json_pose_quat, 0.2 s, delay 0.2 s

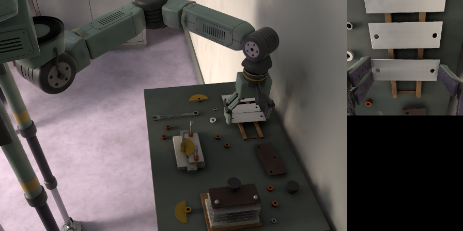R 732 -176 805, 0 -1 -100, 96 -27 0, 103. Base. Camera 259 -808 1528, 26 68 -69, 93 -36 -1
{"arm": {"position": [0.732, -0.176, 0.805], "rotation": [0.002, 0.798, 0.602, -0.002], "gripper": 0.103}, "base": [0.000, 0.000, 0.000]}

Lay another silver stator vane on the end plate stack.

{"arm": {"position": [0.666, -0.191, 0.852], "rotation": [-0.001, 0.926, 0.378, 0.000], "gripper": 0.099}}
